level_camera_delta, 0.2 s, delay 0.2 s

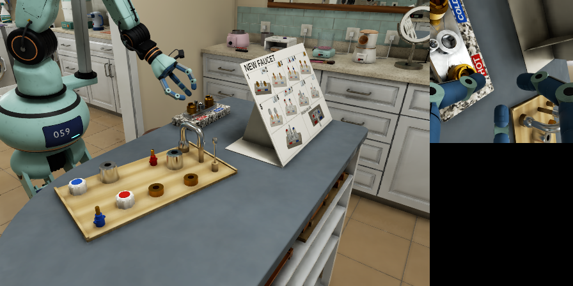R -92 327 1042, 69 67 -27, 2 -39 -92, 40, tips 0 -28 147, 24 14 146, -24 14 146. Camera 1292, 0 45 89, 100 0 0

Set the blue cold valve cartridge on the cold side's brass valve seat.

R477499406493531501501t500500500i500500500m500500500
